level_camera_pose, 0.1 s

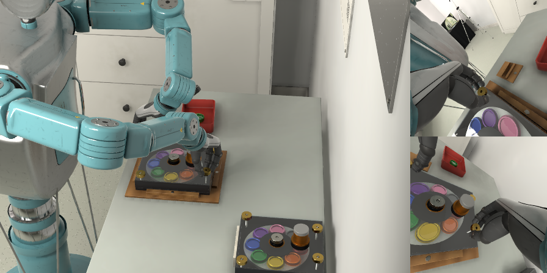R -8 1088 1426, 0 100 -1, 65 1 76, 16, tips 14 32 124, 24 61 125, 6 63 125. L -157 1086 1572, 1 100 1, 88 -1 -47, 25, tips 16 -27 124, 25 -65 125, 7 -68 125. Base. Camera 1150, 0 57 82, 100 1 0
R498772607500600499565501576016t500500500i500500500m500500500 L461772643501600501588499453025t500500500i500500500m500500500 B500500500

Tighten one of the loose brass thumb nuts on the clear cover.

R498772607499600500586501551001t502510497i500496499m500496498 L461772643501600501599499484027i500497500
